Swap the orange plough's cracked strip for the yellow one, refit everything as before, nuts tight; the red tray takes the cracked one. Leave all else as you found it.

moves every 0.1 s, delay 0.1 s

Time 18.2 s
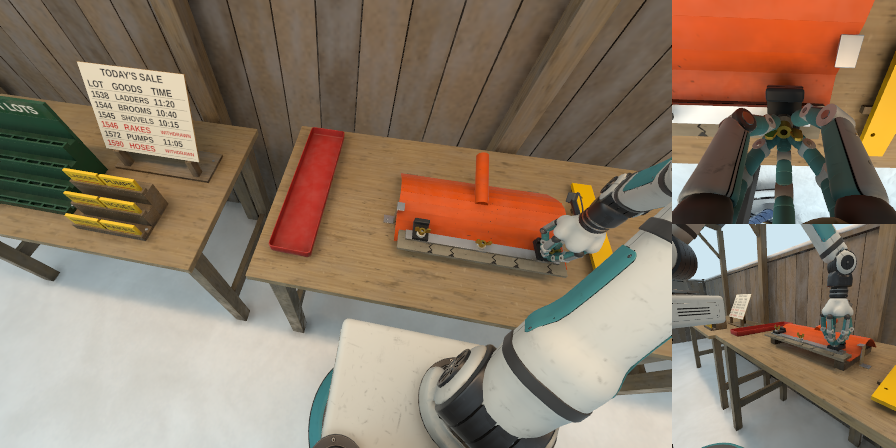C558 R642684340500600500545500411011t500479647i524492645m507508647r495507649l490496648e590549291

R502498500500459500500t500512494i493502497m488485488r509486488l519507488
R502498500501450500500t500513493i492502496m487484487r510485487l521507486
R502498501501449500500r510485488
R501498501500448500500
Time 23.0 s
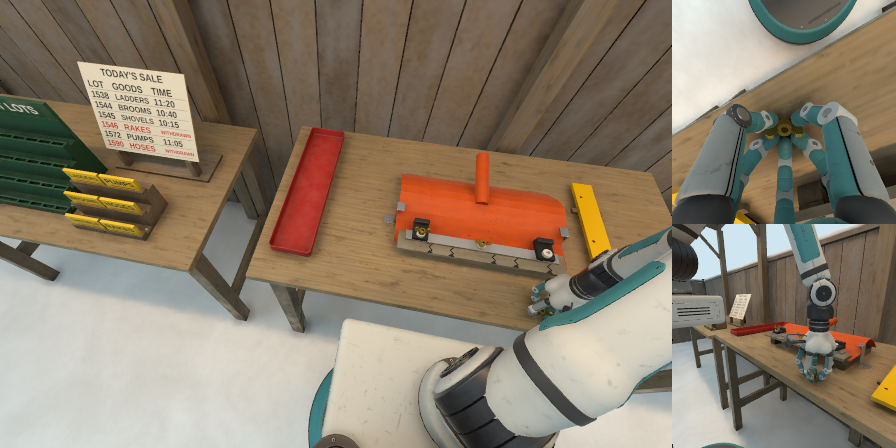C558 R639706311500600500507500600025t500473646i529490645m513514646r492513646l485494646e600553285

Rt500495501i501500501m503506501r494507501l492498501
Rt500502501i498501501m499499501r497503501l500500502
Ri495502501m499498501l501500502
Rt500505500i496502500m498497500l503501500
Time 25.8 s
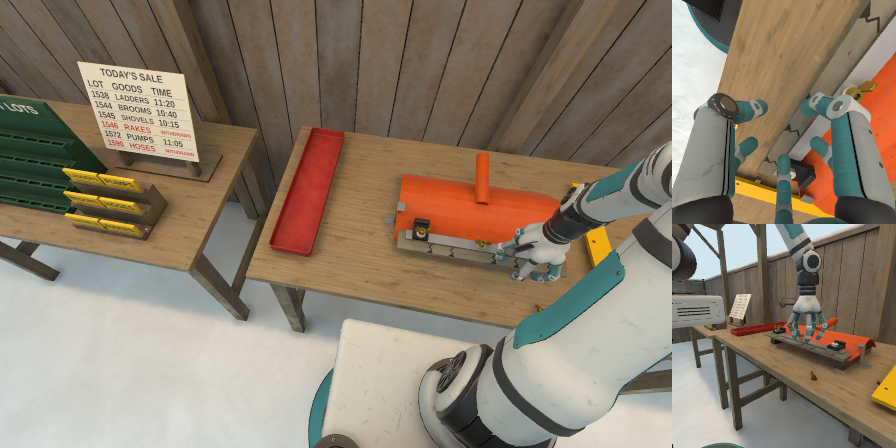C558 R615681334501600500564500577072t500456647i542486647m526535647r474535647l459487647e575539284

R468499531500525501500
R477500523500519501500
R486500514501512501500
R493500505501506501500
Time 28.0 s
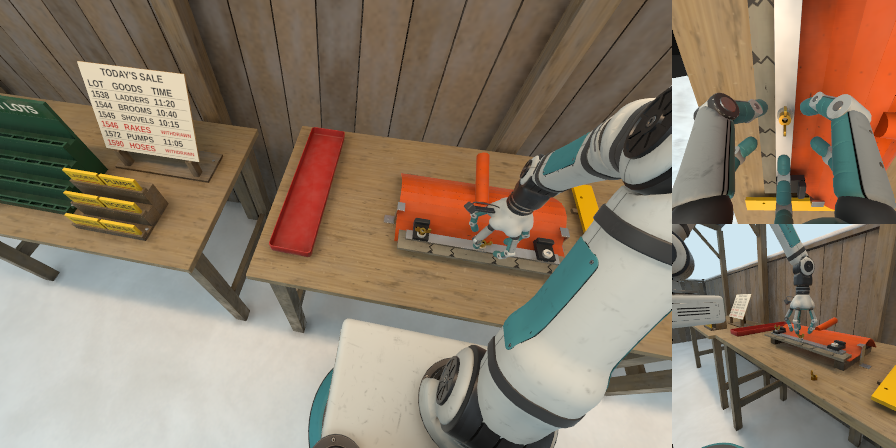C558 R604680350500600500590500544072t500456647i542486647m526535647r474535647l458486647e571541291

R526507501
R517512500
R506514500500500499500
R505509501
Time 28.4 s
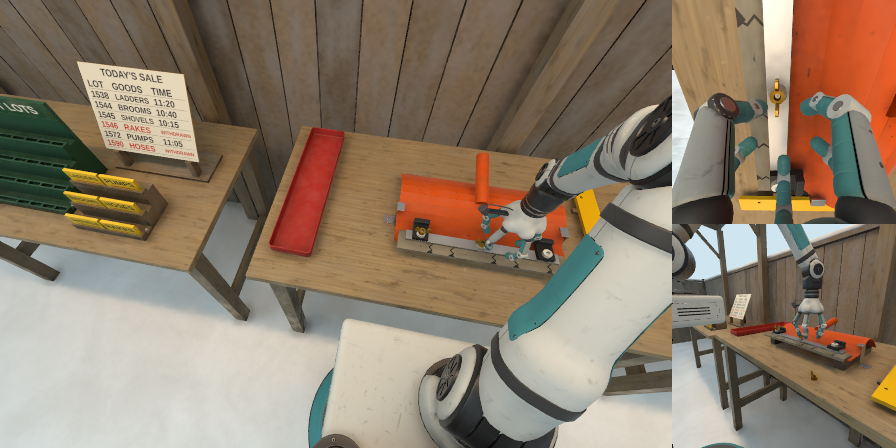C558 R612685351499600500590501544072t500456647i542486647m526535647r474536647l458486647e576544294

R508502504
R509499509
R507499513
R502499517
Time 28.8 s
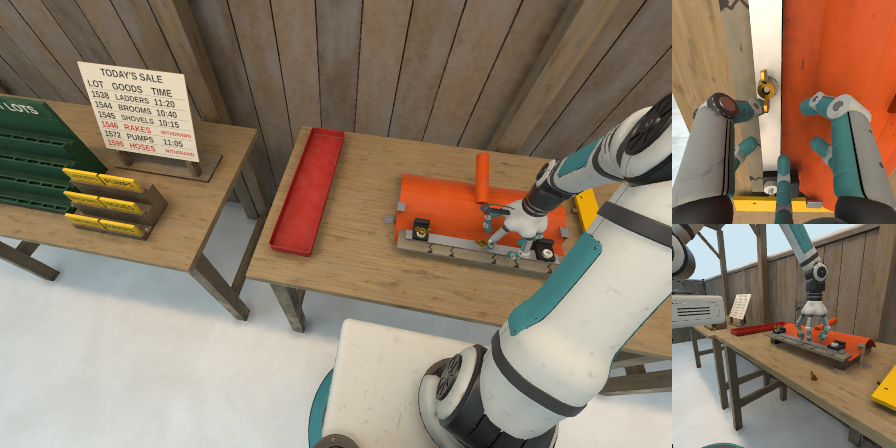C558 R616686354500600500590500544073t500454647i542486647m526535647r474536647l458486647e579548298

R496499518
R489499514t500503499
R483499509
R480499501
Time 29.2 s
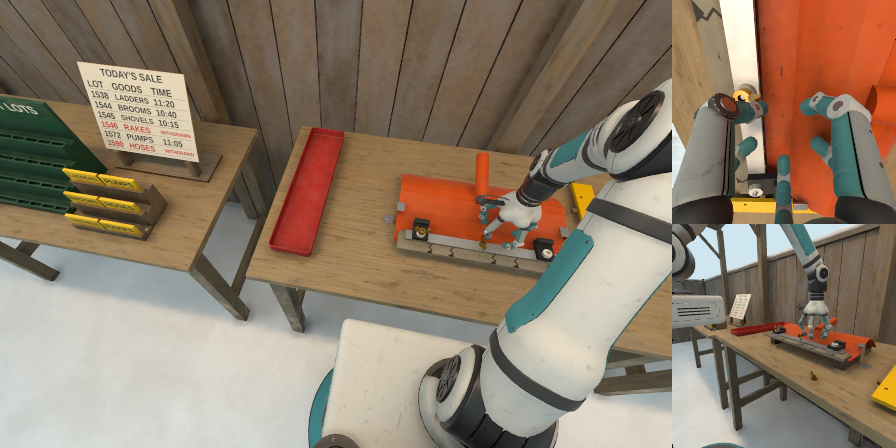C558 R613686360500600500590500544071t500458646i542486647m526535647r474536647l458486647e578549300

R481499493
R486499486t500497501
R492500482t500496501
R500500482500501500500t500495501
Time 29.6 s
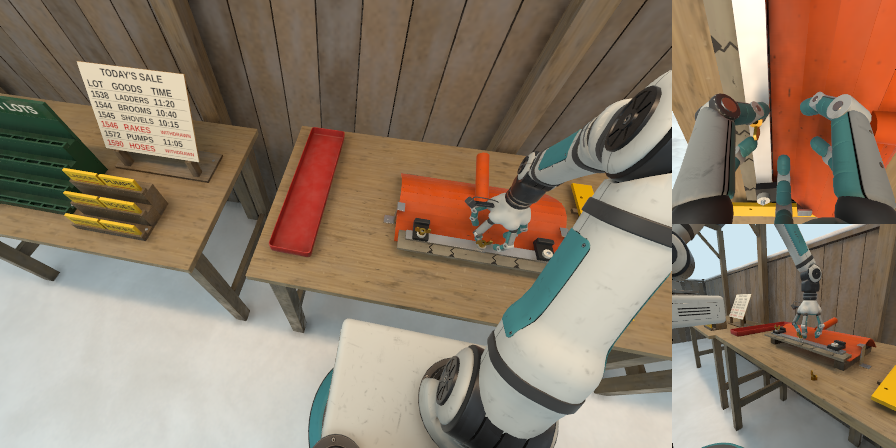C558 R606686356500600500590500544070t500459646i542486647m526535647r474536647l458486647e574546297

R506499483500502500500t500495501
R511499485500505500500
R515499487500508500500t500498501
R518499492500509500500
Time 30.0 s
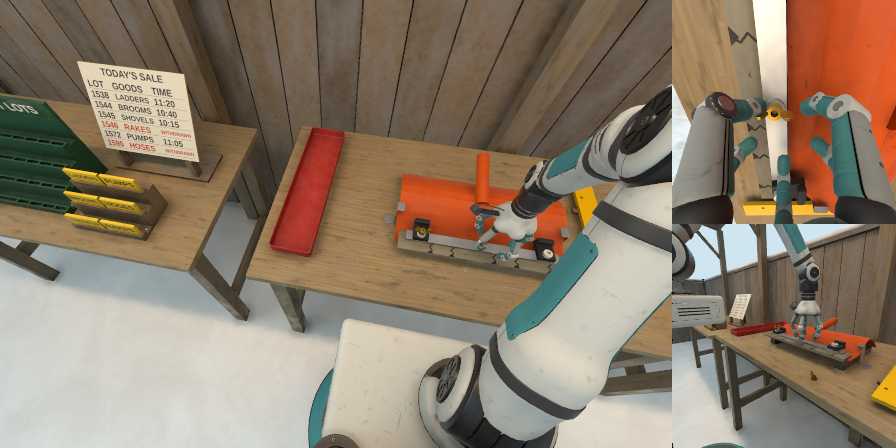C558 R609686351500600500592500538074t500453647i542486647m526535647r474536647l458486647e575545295

R518499498500509500500t500502500
R516500504500509500500t500504499
R513499509500509500500t500505499
R507499513500510499500t500507499
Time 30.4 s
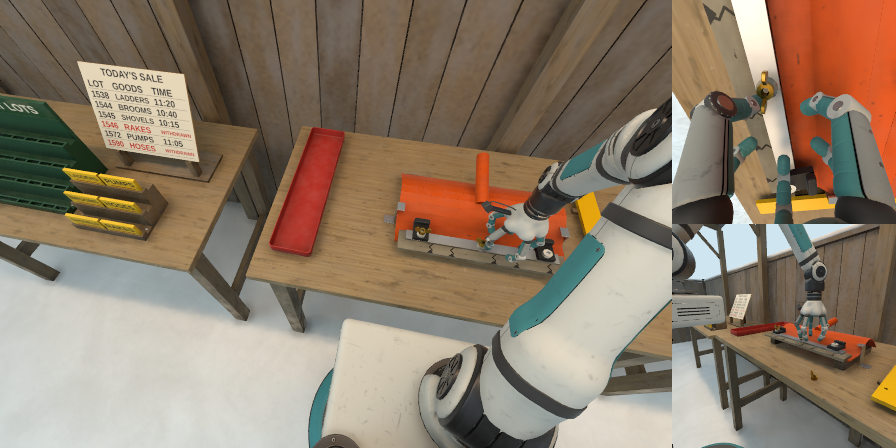C558 R616686351500600500597500525076t500451648i542486647m526535647r474536647l458486647e579546295

R500498516501510499500t500507499
R491499513501510500500t500505499
R485499508501510500500
R481499499500510500500
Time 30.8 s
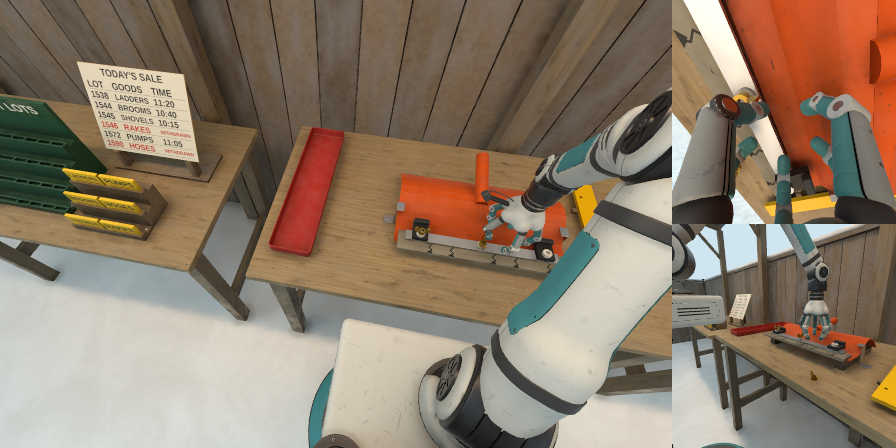C558 R614686356500600500599500511070t500460646i542486647m526535647r474536647l458486647e579548298

R481499491500510500500t500497501
R486499485500510499500t500496501
R491500480500509500500t500495501
R497500479500509500500t500494501
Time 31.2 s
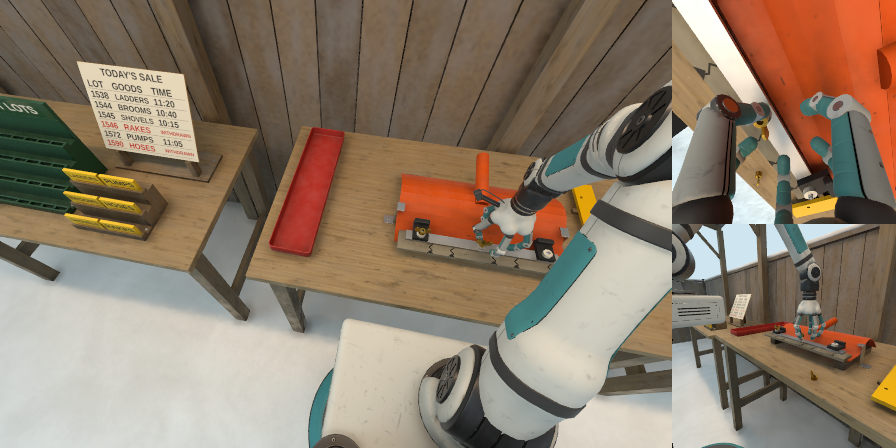C558 R608686351500600500600500494070t500459646i542486647m526535647r474536647l458486647e575544295

R503500479500509500500
R508499481500509500500
R512499485500509500500
R515499490500509500500
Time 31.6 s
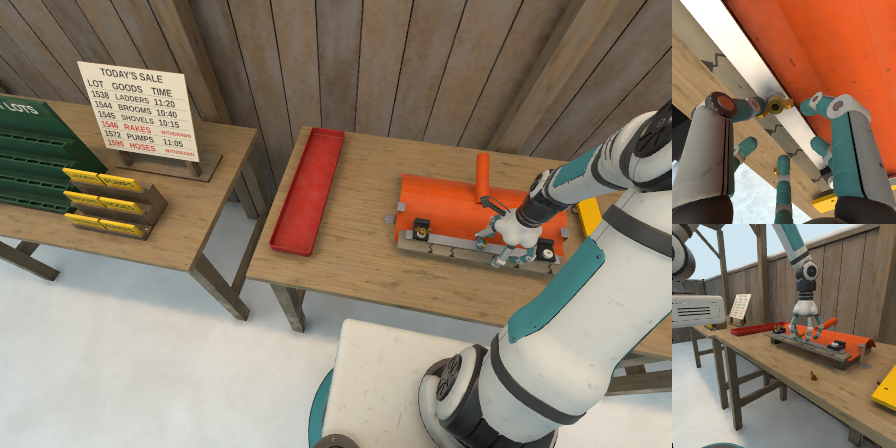C558 R610686345500600500598500481075t500452647i542486647m526535647r474535647l458486647e575543292

R516499495500509500500t500504499
R515499502500509500500t500506499
R513499509500509500500t500507499
R508499515500510499500t500507499
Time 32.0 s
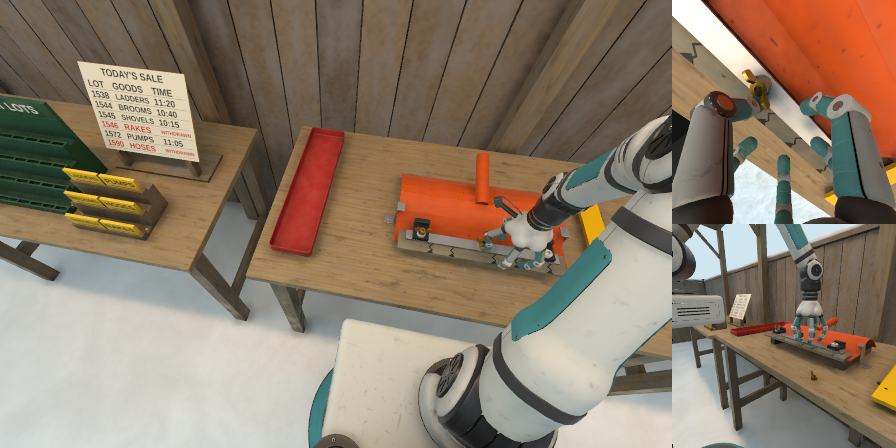C558 R615686344499600500595500468074t500453647i542486647m526535647r474535647l458486647e578544292

R500500516500510500500
R490499514500510500500
R484499509500510499500t500498501
R481499501500509499500t500496501
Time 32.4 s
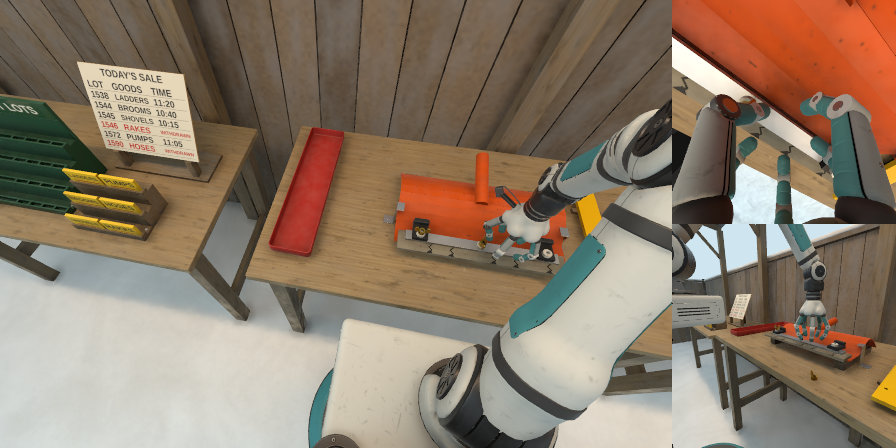C558 R613686350500600500588500453069t500461646i542486647m526535647r474535647l458486647e577545295

R480499493501509500500t500495501
R483499486501509500500t500494501
R488499483500509500500
R493500481499509500500t500496501
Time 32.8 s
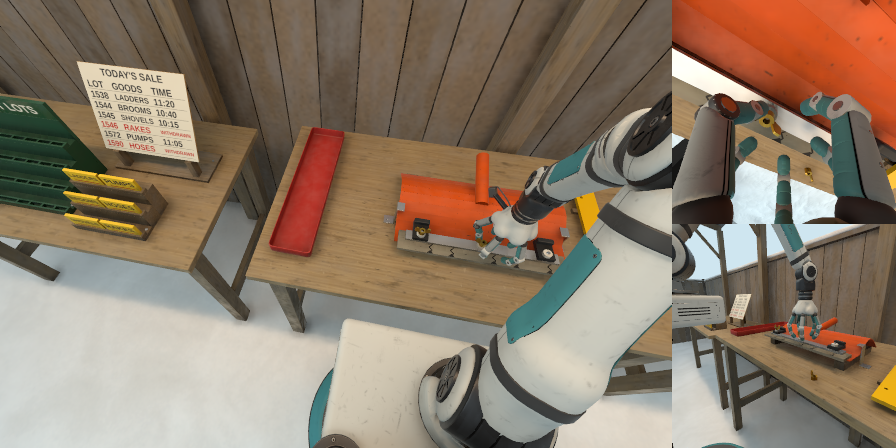C558 R606685346501600501580500440072t500455647i542486647m526535647r474535647l458486647e573542292

R498500480500509500500t500498500
R503499481500509501500
R508499483500509501500t500502499
R513500488500509500500t500504499
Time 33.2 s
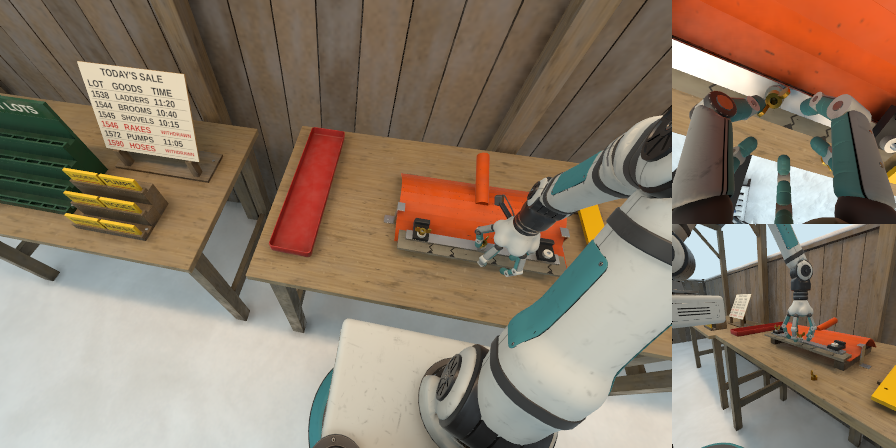C558 R606685339500600500572500431076t500450647i542486647m526535647r474535647l458486647e573541289

R515500494499509500500t500507499
R516499502499509500500t500508499
R515498510500510499500t500507499
R507499515501510499500t500505499
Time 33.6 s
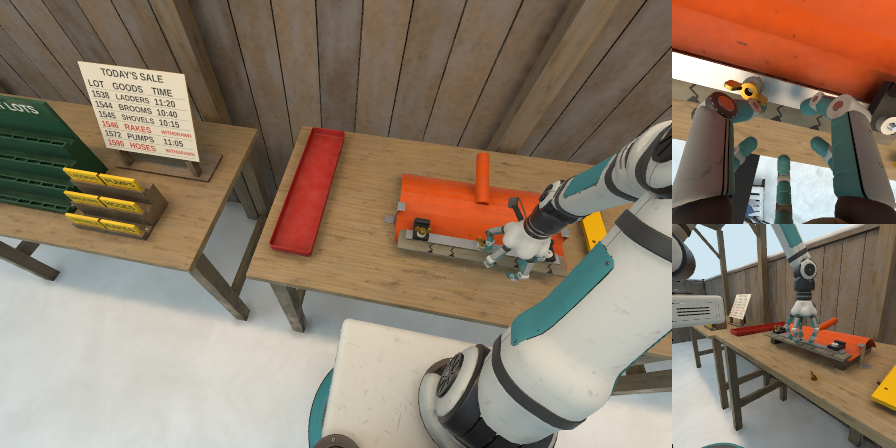C558 R612685338500600500562500422072t500456646i542486647m526535647r474535647l458486647e576541289

R499500517501510500500
R491499515500510500500t500499501
R484499510500509500500t500497501
R481500504500507500500t500495502
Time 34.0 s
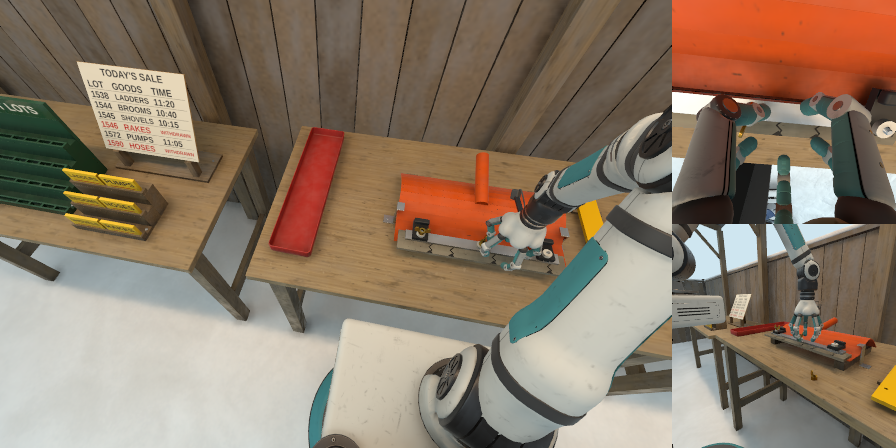C558 R610685345500600500550500413069t500461645i542486647m526535647r474535647l458486647e576543291

R482500498500505500500t500494501
R486499493500503500500t500494501
R490499490t500495501
R495499493
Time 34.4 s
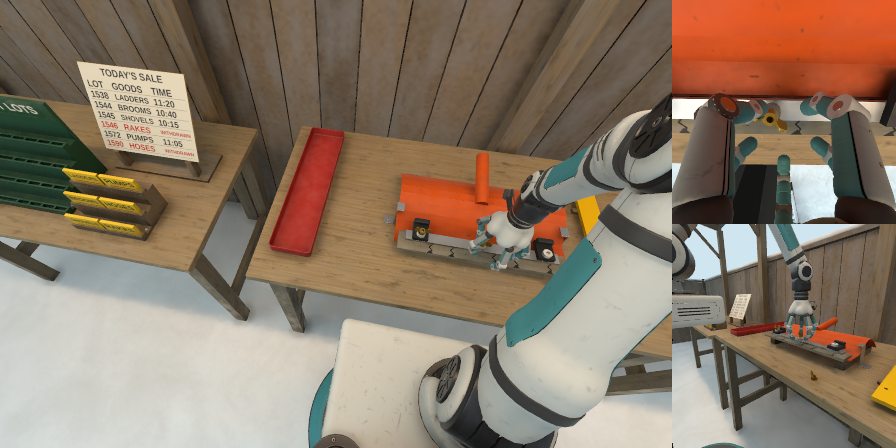C558 R603685344500600500543500410072t500456647i542486647m526535647r474535647l458486647e572542291

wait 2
Rt500501499
Rt500502499
Rt500503499
hold
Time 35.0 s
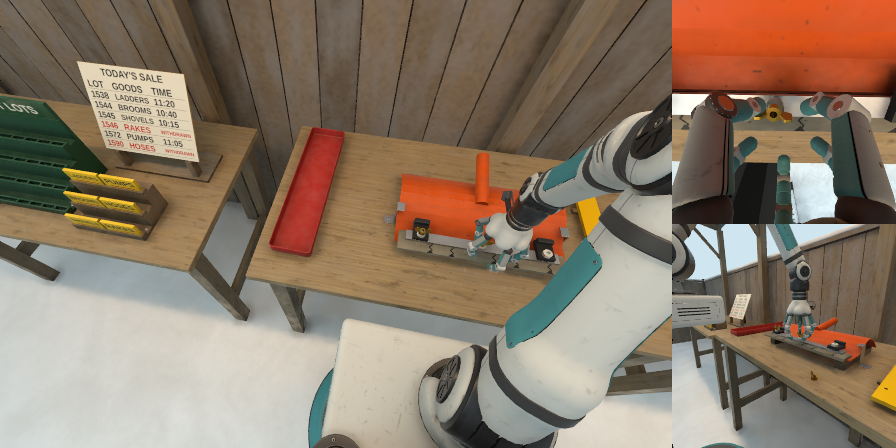C558 R602685343500600500543500410074t500453647i542486647m526535647r474535647l458486647e572541290

Rt500504499
Rt500501500i499501500m499499500r501499500l501500500
R499499501500501500500i496502500m497496500r503496500l505502500
R498499504500502500500i492503500m495493500r505494500l508503500
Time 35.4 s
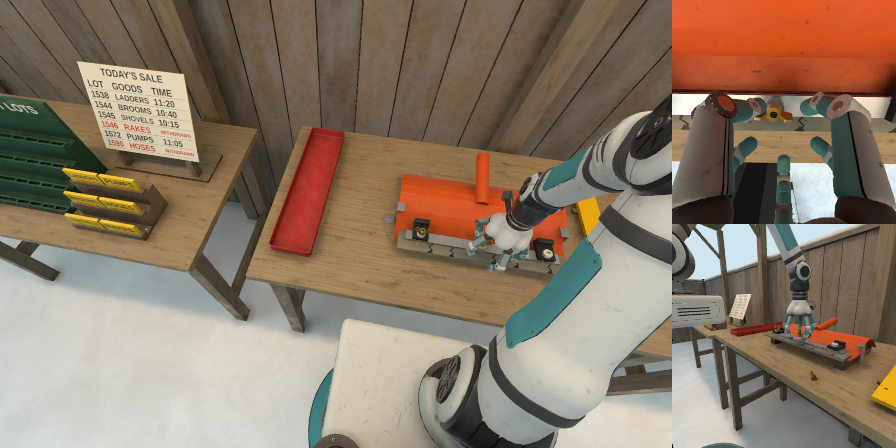C558 R602685343500600500543500410072t500454647i541487646m525534647r475535647l459487647e572541290

R498500506500502500500i490503500m494491500r506492500l510503500
R498500506500502500500i489503500m493491500r507491500l511504500
R498500505500502500500i489503500m493491500r507491500l511503500
R498500505500502500500t500506499i496501498m497497498r502497498l504501498
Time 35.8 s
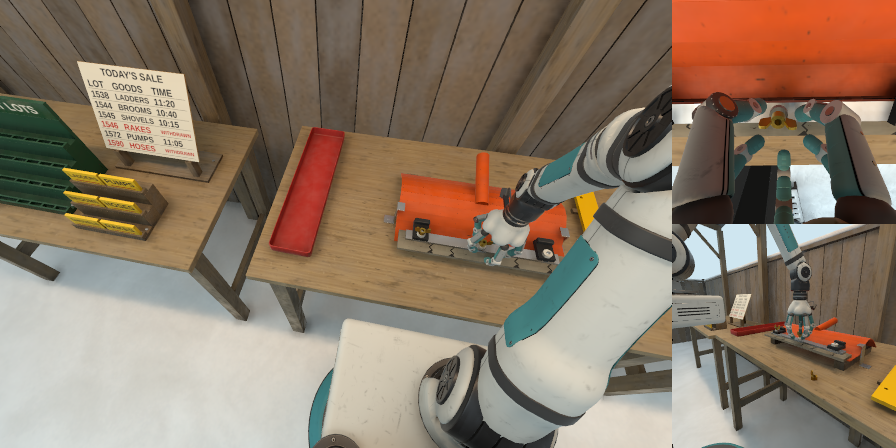C558 R601686346500600500540500408058t500454647i531490647m519526647r481527647l469490647e572542292

R498501505500502500500t500502500i499500500m499499500r500499500l501500500
R499501504500502500500t500504500i498501500m499498500r501498500l502501500
R499501503501502500500t500505500
R499500502i496501500m498497500r503497500l504501500
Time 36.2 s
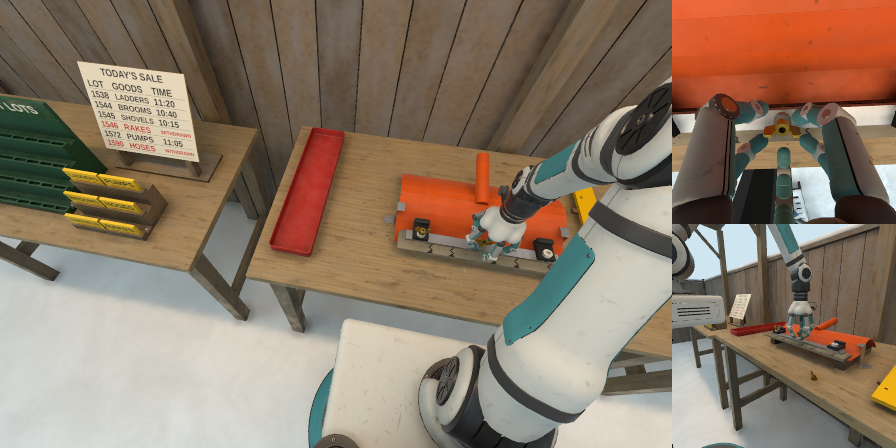C558 R601686349500600500537500407049t500459647i527491646m516522647r483523646l474491647e572543294

R499500500500501500500t500505500i496502500m497496500r503496500l505502500
Rt500505500i496501500m497496500
Rt500505500i496501500m497496500r503496500l504502500
Rt500505500i495501500m497496500r503496500l505501500
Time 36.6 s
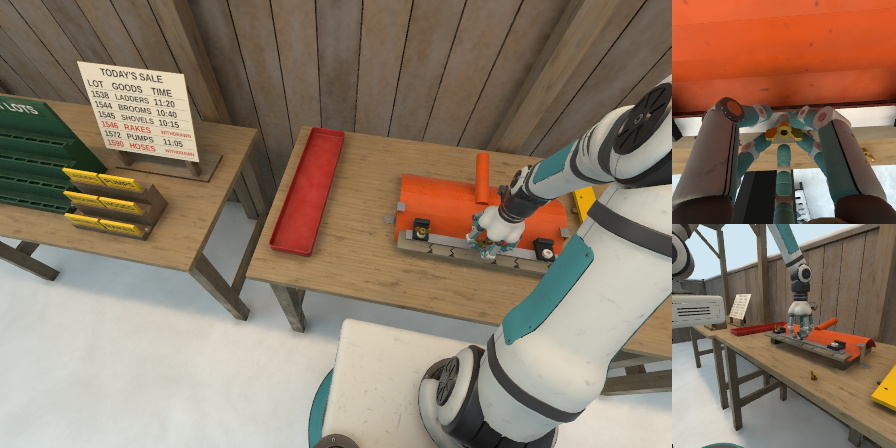C558 R600687349500600500536500407039t500465647i523493646m514519647r486520647l478493647e572543294

Rt500505500i496502500m497496500r503496500l505501500
Rt500505500i496502500m497496500r503496500l505501500
Rt500505500i498501500m497496500r503496500l505502500
Rt500505500i500500499m497496500r503496500l505502500
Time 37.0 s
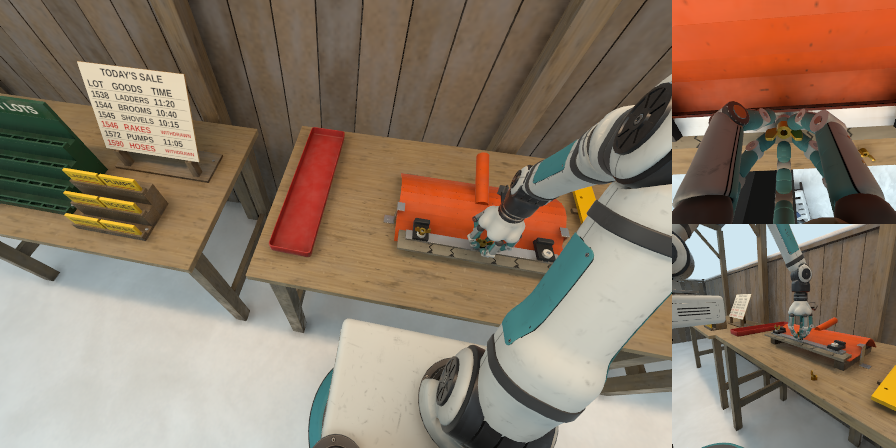C558 R600686349500600500536500407028t500471647i520494647m511514647r489515647l483494647e572543294

Rt500505500m497496500r503496500l505502500
Rt500505500m497495500r503496500l505502500
Rt500505500m496495500r503496500l506502500
Rt500505500m496495500r503495500l506502500
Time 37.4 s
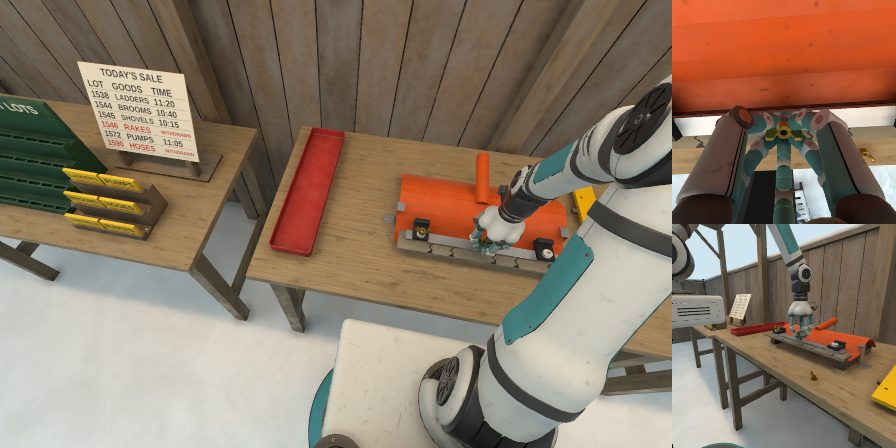C558 R600687349500600500536500407017t500477647i520494646m508510647r492511647l488496647e572543294

Rt500505500i501500500m499499499r504495499l501500499
Rt500501500r505494500
Rt500502499i499500500m496495497r506492500l505502497
Rt500507497i492502497m491489494r506492494l513505494
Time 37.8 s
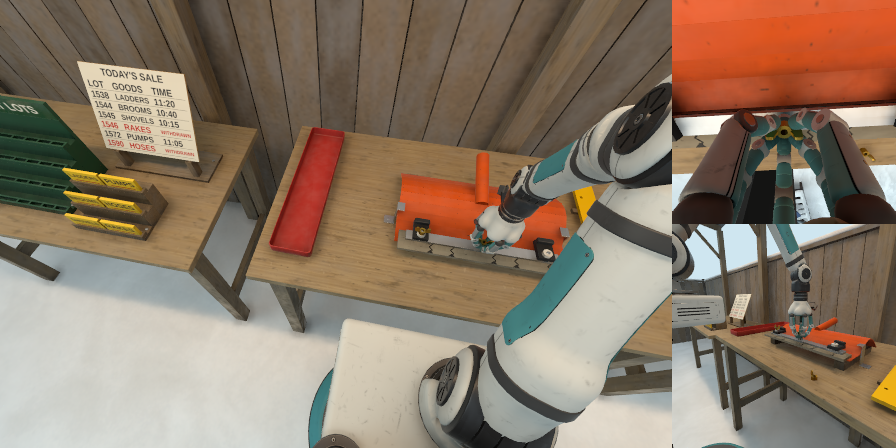C558 R600686349500600500536500407013t500479647i521494646m508510648r494508649l488496648e572543294

Rt500512494i485504493m487483489r510487487l519507489
R501499499500497500500t500514492i483505490m485481485r511484483l522508486
R502499500500481500500t500511494i486504493m487483487r509487488l519507488
R502499500500462500500t500509495i490502494m489486489r507490491l516506490
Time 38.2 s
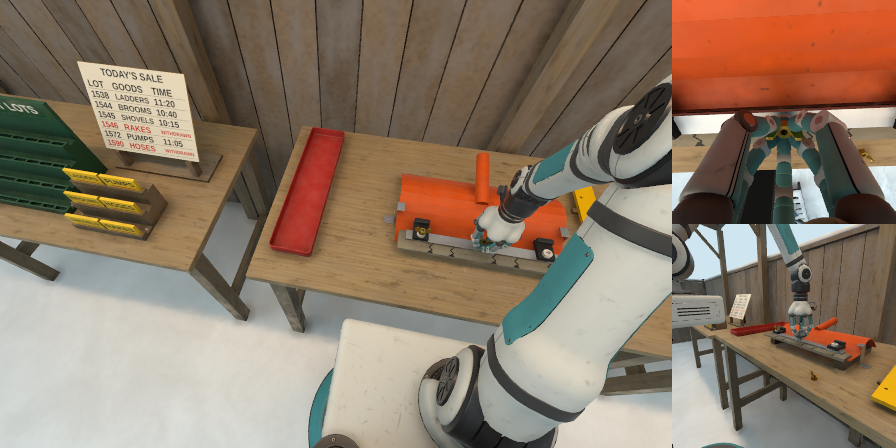C558 R600687349500600500541500409009t500481646i519495645m507508648r495506647l490496648e572543294

R503498500501451500500t500510495i489502494m489485488r509488490l518507489
R503499500501448500500t500511494i487502493m488483487r510487489l520507487
R502499500500448500500t500513493i485502492m486481485r511485487l522508485
R502498501500448500500
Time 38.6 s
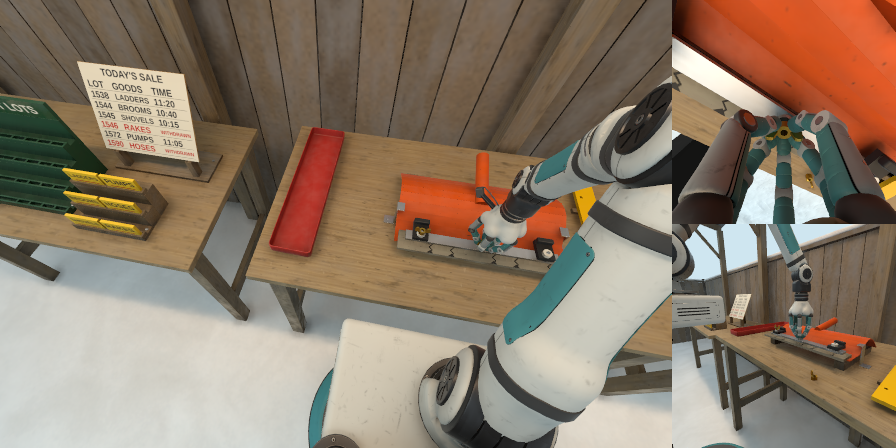C558 R602687349500600500591500460010t500481646i519495645m506509648r495507646l490496648e572543294

R501498501500447500500
R500498501500447500500r511485488
R500498501500448500500
R499498501500448500500
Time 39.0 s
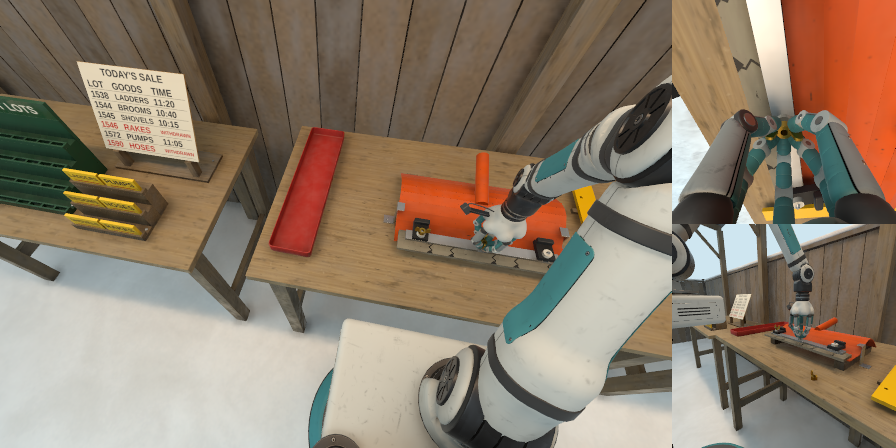C558 R602687350500600500593500537009t500481646i518495645m506509648r495506646l490496648e572543294

R498498501500447500500
R498498500500447501500
R498498500500448501500
R497498499500448500500i485501492
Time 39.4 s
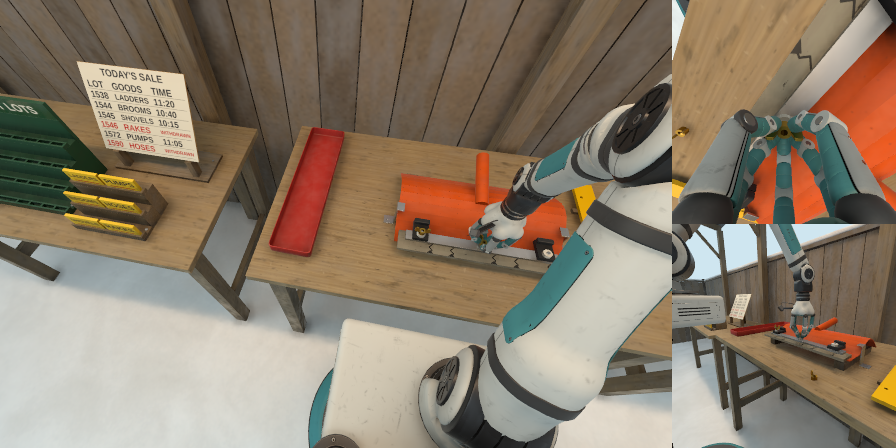C558 R602686351500600500538500592009t500481646i518495645m506509648r495506646l490496648e572544295

R497498499499447500500
R497498498499447500500
R497498498500448500500
R497498497500448500500i485500493
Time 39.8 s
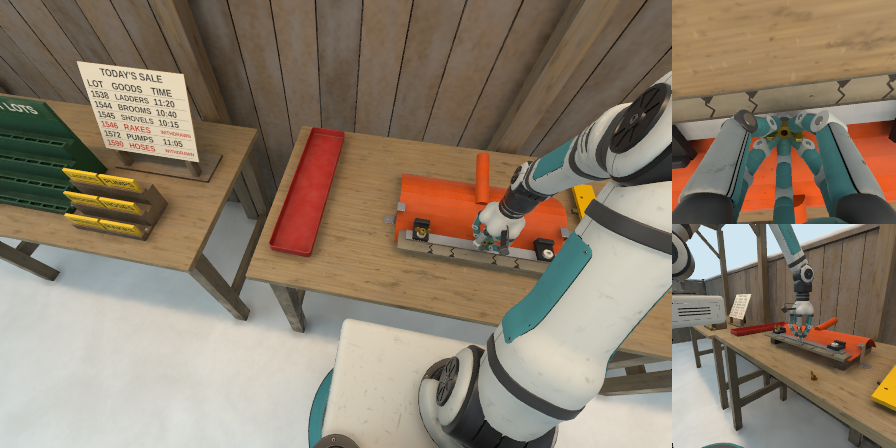C558 R601686352500600500460500592009t500481646i518495645m506509648r495507646l490496648e572544295

R497497496499450500500
R498495497499467500500
R500492498
R500491499t500510495i487501494m487484488r509488490l518507488
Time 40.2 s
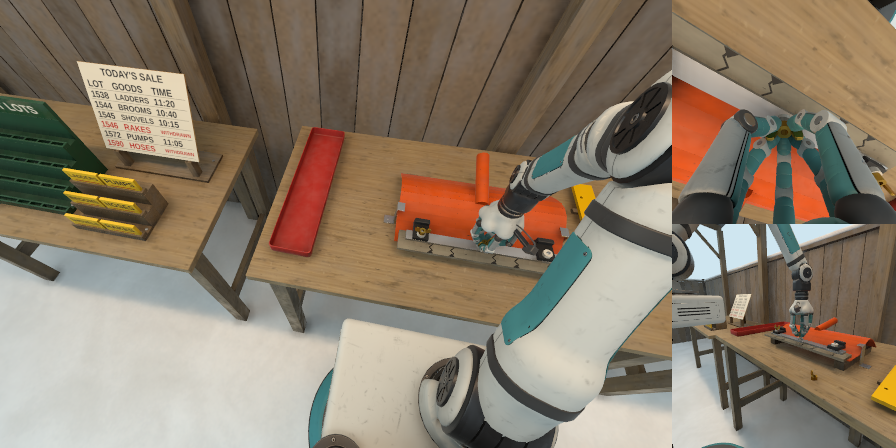C558 R600684352500600500416500554009t500481646i519494646m507508648r496506646l491496648e571543294

R500491499t500508496i490500495m489486490r507490492l516506490
R500494499
Rt500509495
R501499499
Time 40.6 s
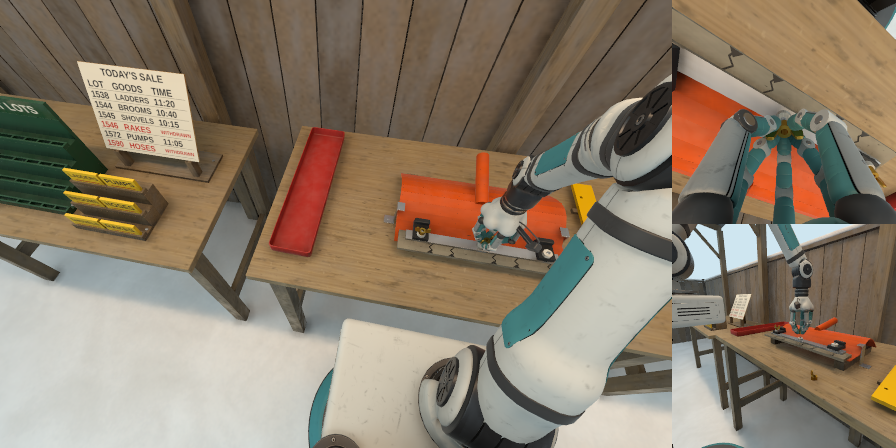C558 R600682352500600500416500555009t500480647i519493646m508508648r496506646l491496648e570542293

hold
R500499498
R501499494500506500500
R503500489500515500500
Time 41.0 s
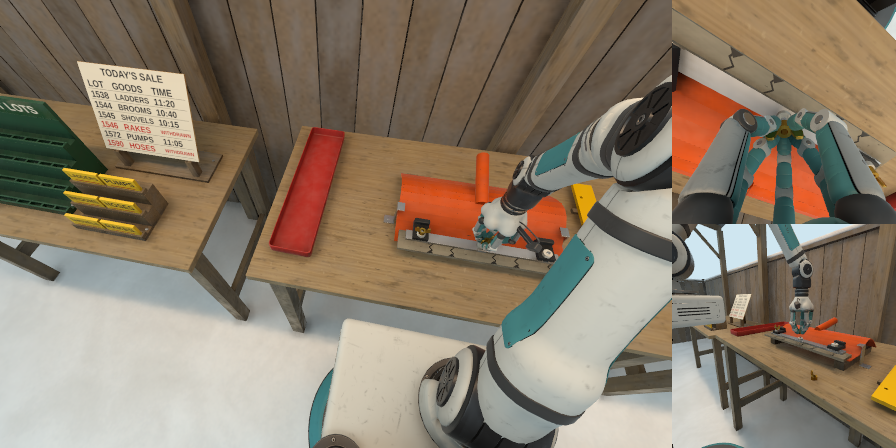C558 R601682351500600500418500558009t500480646i519493646m508508648r496506646l491496648e570541292

R507500480500527500500
R509500472500538500500
R510502467500545500500i488502495m488486489r507489492
R510506466500549500500t500511494i486502493m487484487r508488490l518507488
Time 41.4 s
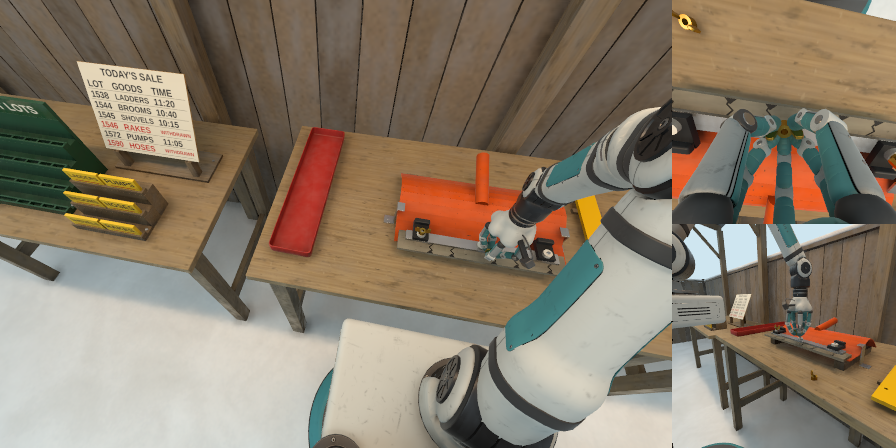C558 R603683342500600500451500587009t500480646i519493646m508508648r496506646l491496648e571540289

R511510465500550500500t500512494i484503492m486483486r509486489l520508487
R511515465500549500500t500513494i484503491m485482485r510486488l521508486
R510518465500549500500
R510519466500548500500
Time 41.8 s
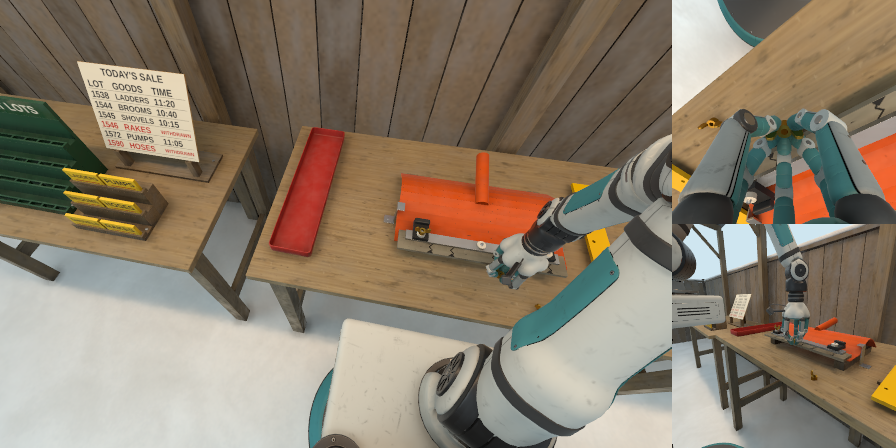C558 R608688327500600500524500597009t500481646i519493646m507508648r496506646l491496648e574539284

R509522471500541499500
R507525478500531499500
R503526487500519500500
R501526494500508500500t500510494i487502493m487484487r508488490l518507488
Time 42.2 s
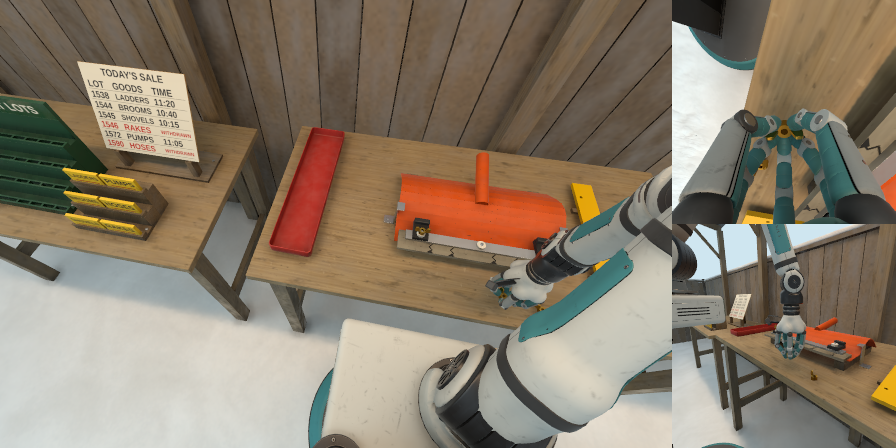C558 R611699316500600500572500569009t500481647i519493646m507508648r496506646l491496648e582542285

R500519498t500509496i489501495m489487490r507490493l515506491
R500511499500500500500t500507496i491501496m491489492r505492494l512505492
R500504499t500503499i496501499m496496498r502497498l505502498
Rt500501500i500501500m500501500r500500499l500501500
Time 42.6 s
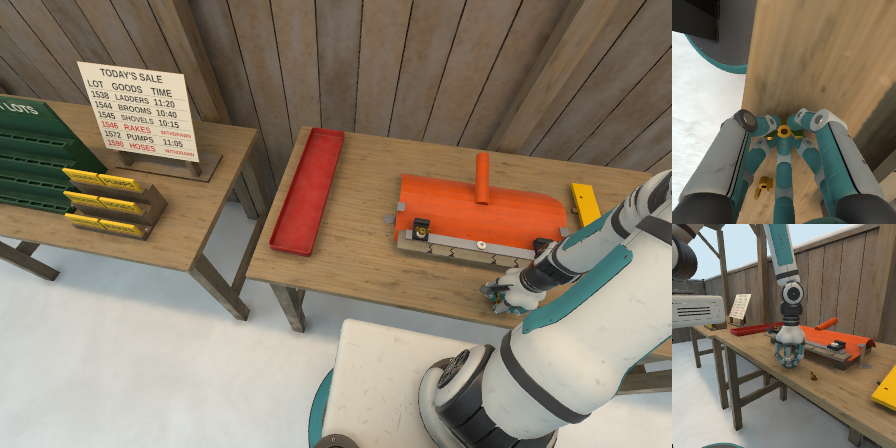C558 R612706315500600500575500566010t500480647i519493646m508508648r496506646l491495648e587547290

Rt500500499i501500500m500501500r500501500l500500499
Rt500500499l500500499
Rt500499499i501500499m501501499r500501499l499500499
Rt500498500i502499500m502503500r499502500l498500500
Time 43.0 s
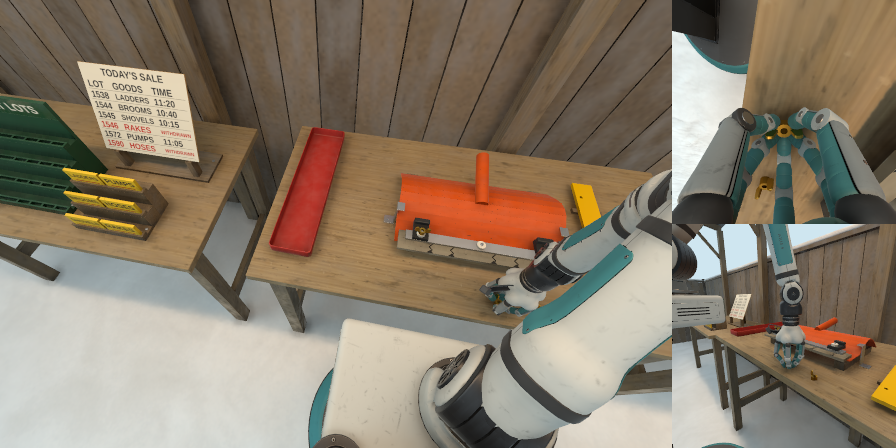C558 R612706315500600500575500566012t500478647i521493646m508508648r495507646l489495648e588547290

Rt500494500i506498500m505508500r495507500l493499500
Rt500490500i511496500m508514499r491512501l485497499
Ri510497500m511519498r490514500l479495498
Rt500494500r492511501
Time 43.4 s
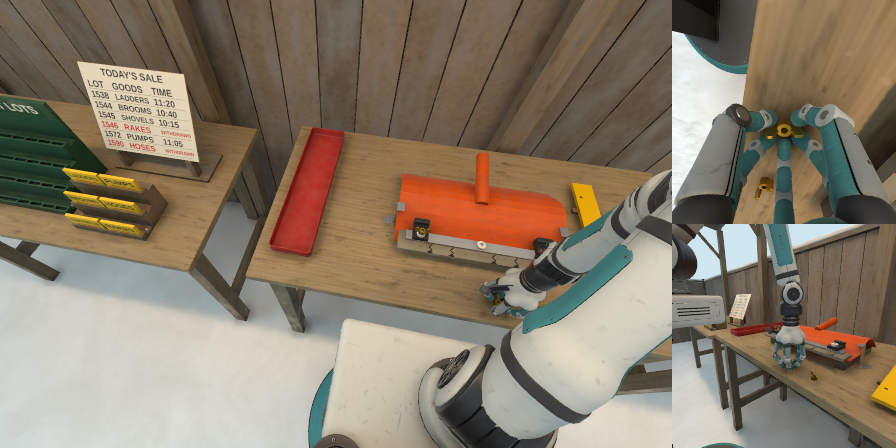C558 R612706315500600500575500566029t500471647i528491646m513517647r490514646l482494646e588548290

Ri502500500m503505500l493498500
Rt500498500i499501500m500499501l500500501
Ri497501500m498496501
hold
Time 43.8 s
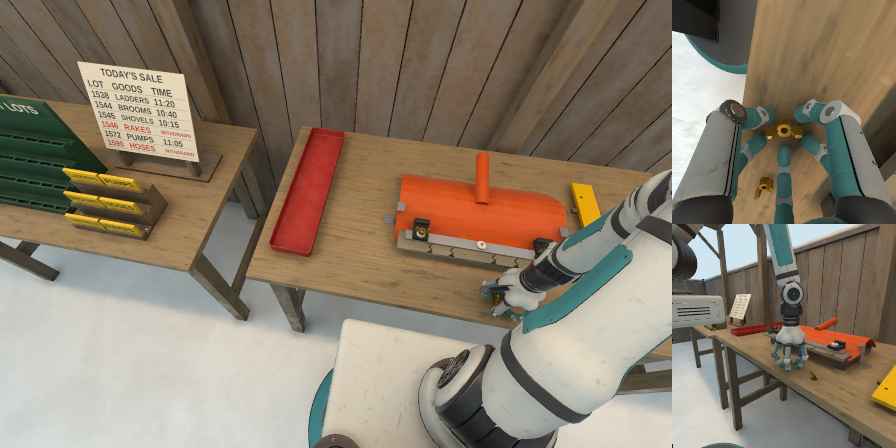C558 R612706315500600500575500566046t500467647i532490646m518525646r484523647l471491646e588548291

Rt500503500i499500500m500499500
Rt500505500i497501500m499499500
Rt500505498i494502498m496495498r504494497l506502498
Rt500509496i486504495m491488494r508489494l514504494
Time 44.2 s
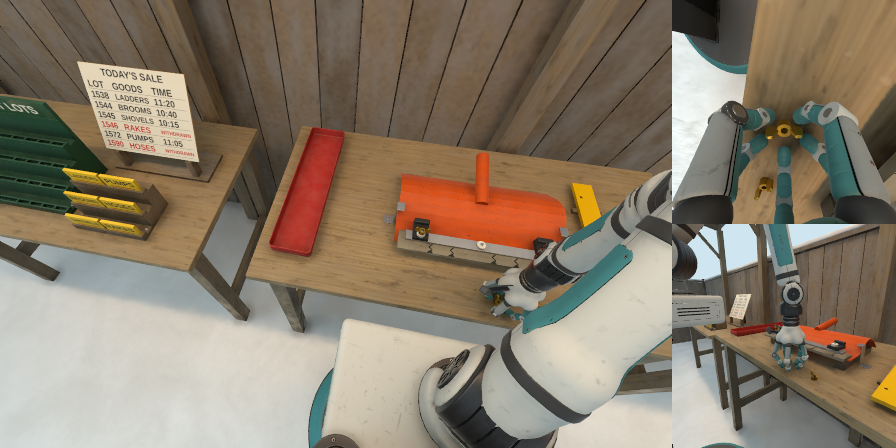C558 R612706315500600500575500566042t500470647i529491646m517523646r484523647l472491646e588548291

R500495499t500510495i485505493m490487493r509487493l516505493
R499489500t500497502i504499502m502503502r497504502l496499502
R497481501500502500500t500495503i508498504m506509504
R494474504500506500500t500493504i511497505m508511505r492511505l487496505
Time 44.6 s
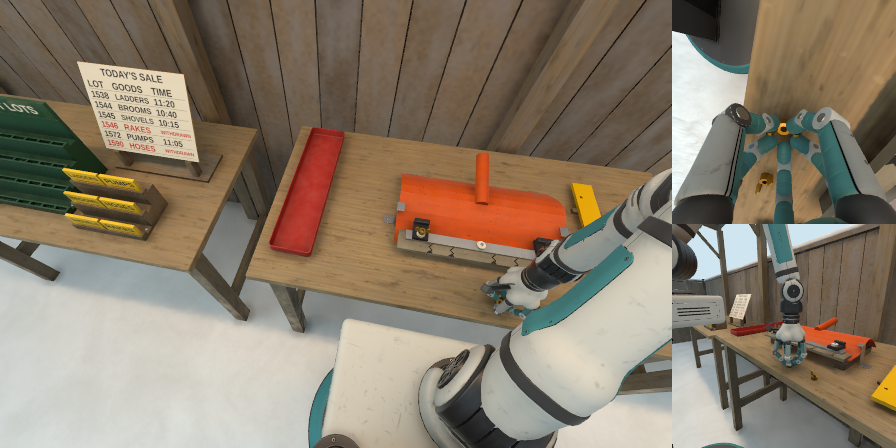C558 R611703315500600500575500566026t500475644i520493643m511515643r489515643l481494643e586546289

R486471511500514500500t500494501i508497502m507509502r493509502l490497502
R477471518500523500500t500491501i509497501m506508501r494509501l490497501
R470474524500530500500t500489500i511496500m507509500r493509500l489496500
R466477527500534500500t500489500i512496500m507510500r493510500l489496500
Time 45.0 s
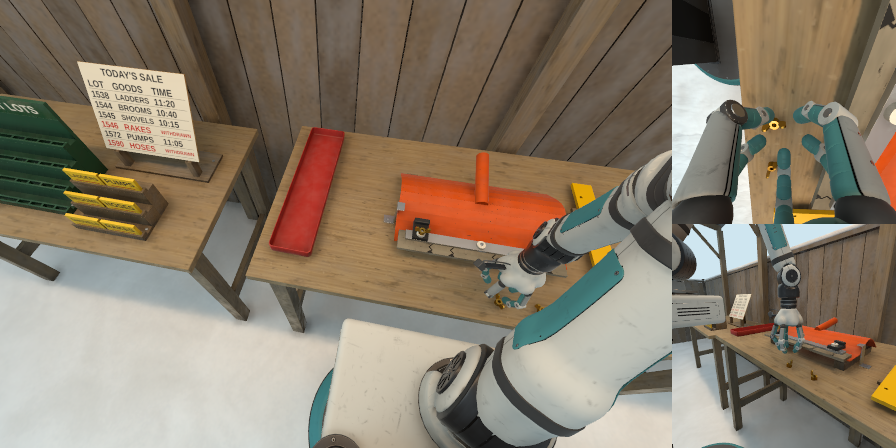C558 R604691321501600500590499544051t500466647i532490647m519527646r480527647l468490647e576539284

R465480528500535501500t500492500l492497500
R465482529501536501500
R464484529501537501500t500498500
R464484530500537501500
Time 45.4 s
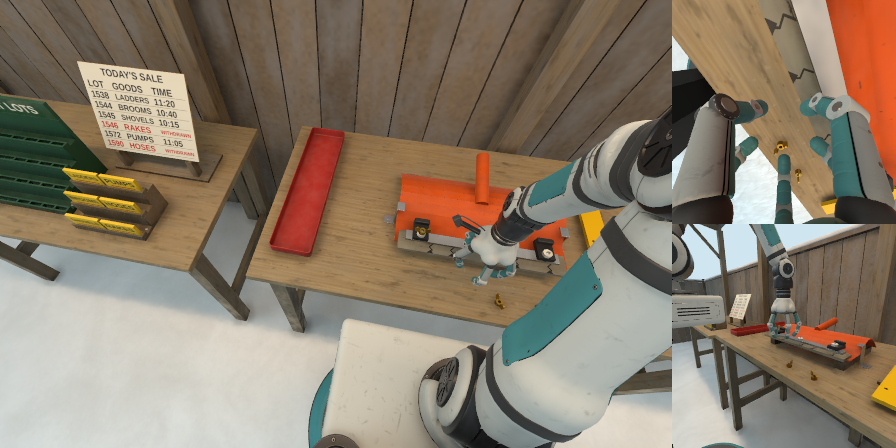C558 R588682334501600500600499492071t500456647i542486647m525535646r475535647l459487647e565536282

R464486530500537501500l499500500
R464490530501537500500
R464494530501537500500
R464497530501537501500
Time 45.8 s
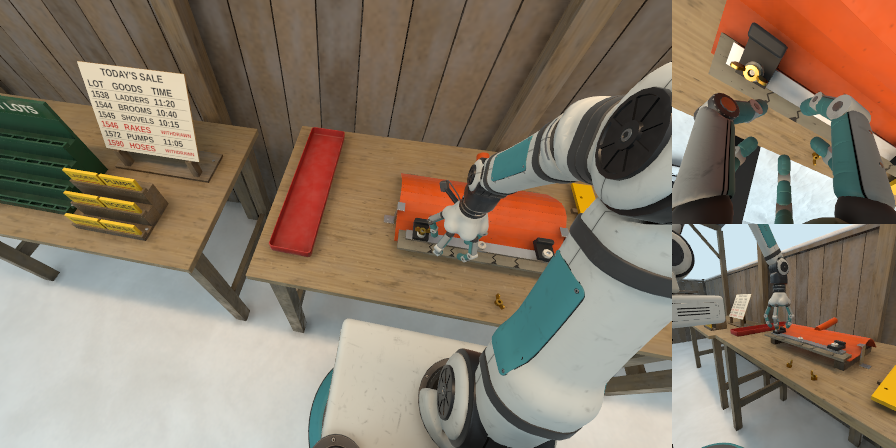C558 R572677348501600500580499440072t500456647i542486647m526536646r474536647l458487647e558536284

R468499526501534501500
R477500518500524501500
R487499509500514501500
R495499503501507501500
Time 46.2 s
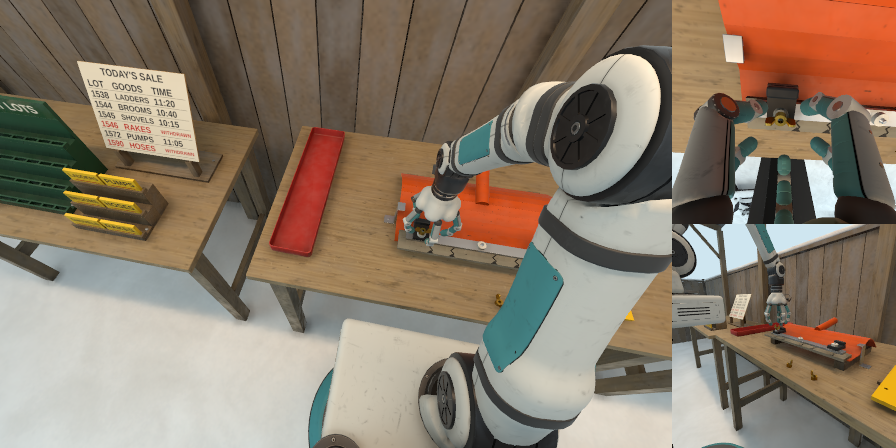C558 R559677358500600499546499411072t500456647i542486647m526536646r474536647l458487647e554538291

hold
hold
hold
hold
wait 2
